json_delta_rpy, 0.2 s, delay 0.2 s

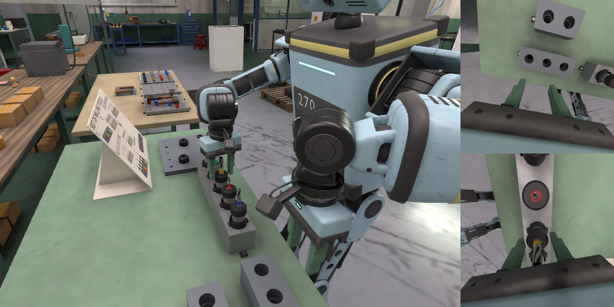R 398 2 973, 0 1 -100, 98 19 0, 51. L 378 401 1058, 0 0 -100, -1 -100 0, 46. Base. Camera 592 655 1413, -28 -83 -48, -95 32 1

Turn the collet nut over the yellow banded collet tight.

{"right": {"position": {"x": 0.3, "y": 0.1, "z": 0.2}, "rotation": {"roll": 0.5, "pitch": -0.3, "yaw": 23.0}}}
